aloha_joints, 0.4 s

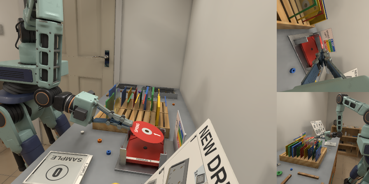R joints 41 61 -6 122 134 81 -88, 539 -250 909, 97 2 -26, 26 0 97, 0. Torso joints 411. Base. Camera 628 -742 1178, -11 95 -29, 99 14 7
[0.723, 1.065, -0.098, 2.126, 2.342, 1.407, -1.542, 0.00, 0.411, 0.000, 0.000, 0.000]

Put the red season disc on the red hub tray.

[0.738, 1.209, -0.087, 2.034, 2.350, 1.463, -1.583, 0.00, 0.411, 0.000, 0.000, 0.000]
